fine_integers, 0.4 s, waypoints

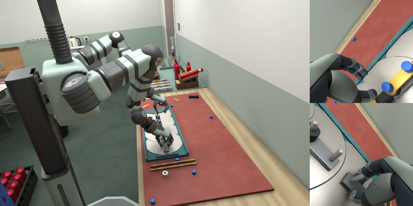R 377 -164 840, 2 0 -100, 93 -36 2, 20, tips 12 22 105, 20 55 105, 6 55 106, -8 37 47. L 475 47 896, 0 0 -100, -94 35 0, 29, tips 13 -19 104, 19 -60 105, 5 -60 105, -9 -33 55. Base. Camera 40 -874 1434, 36 83 -43, 89 -44 -10
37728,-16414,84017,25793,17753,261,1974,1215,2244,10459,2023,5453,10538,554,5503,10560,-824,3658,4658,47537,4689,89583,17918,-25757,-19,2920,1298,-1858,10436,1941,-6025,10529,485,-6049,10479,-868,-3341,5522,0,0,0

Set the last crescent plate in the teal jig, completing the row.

37624,-16368,84172,25801,17761,249,2358,1216,2110,10469,2014,5659,10550,562,5758,10593,-822,3662,4651,47511,4718,89589,17921,-25760,-25,2969,1313,-1841,10438,1940,-6006,10526,483,-6039,10475,-870,-3341,5532,-1,-6,-3
